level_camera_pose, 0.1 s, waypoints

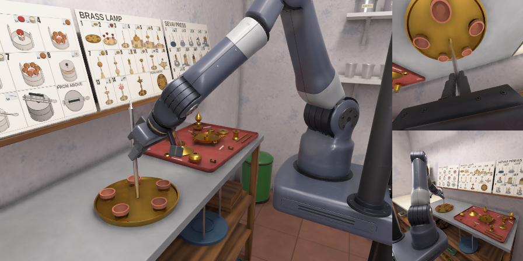R -159 281 657, -57 74 35, -53 0 -85, 12. Base. Camera 427, 0 31 95, 100 0 0
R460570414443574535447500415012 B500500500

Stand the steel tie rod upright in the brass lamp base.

R460570414443575535448500415025 B500499500
